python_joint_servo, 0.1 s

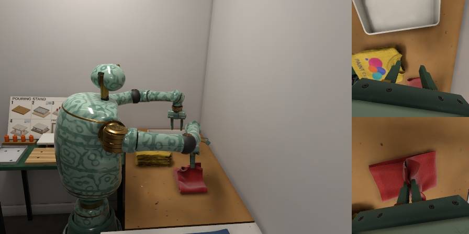R joints 92 15 -94 75 -139 118 34, 536 -108 96, -5 -23 -97, -23 -94 24, 7. L joints 96 33 -80 82 124 -117 -40, 574 194 198, 4 -2 -100, 80 -60 5, 48. Torso joints 300. Base. Camera -174 -1295 878, 42 84 -34, 90 -42 7
right.servo_j([1.600, 0.261, -1.644, 1.305, -2.419, 2.053, 0.601])
right.gripper.move(0.007)
left.servo_j([1.668, 0.584, -1.395, 1.423, 2.171, -2.045, -0.699])
left.gripper.move(0.048)
torso.move(0.300)
base.move(0.000, 0.000, 0.000)

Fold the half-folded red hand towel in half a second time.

right.servo_j([1.605, 0.249, -1.652, 1.285, -2.413, 2.062, 0.587])
right.gripper.move(0.005)
